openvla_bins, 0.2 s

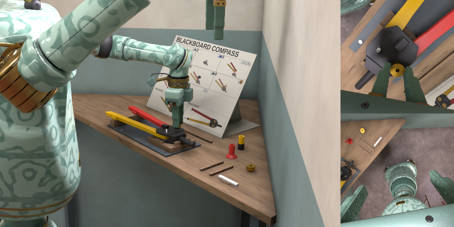R 100 -191 1177, -1 94 34, 8 34 -94, 110. L 24 27 1652, 0 94 35, 35 -33 88, 24. Base. Camera 662, 0 -94 -34

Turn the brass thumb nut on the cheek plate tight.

128 128 128 128 128 128 255 128 128 128 127 211 158 42 128 128 128
